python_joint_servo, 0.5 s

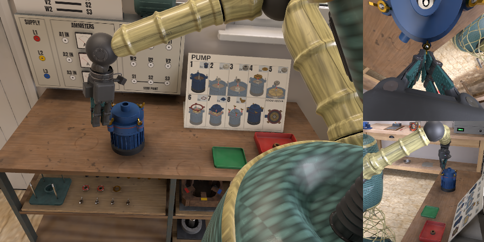R joints 121 7 63 95 125 61 155, 672 205 166, -2 14 -99, -99 -13 1, 3. Torso joints 557. Base. Camera -17 257 693, 71 -35 -62, -38 -92 7
arm.servo_j([2.110, 0.124, 1.101, 1.658, 2.185, 1.057, 2.702])
arm.gripper.move(0.003)
torso.move(0.557)
base.move(0.000, 0.000, 0.000)

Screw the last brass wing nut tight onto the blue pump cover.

arm.servo_j([2.113, 0.121, 1.098, 1.654, 2.182, 1.060, 2.703])
arm.gripper.move(0.026)
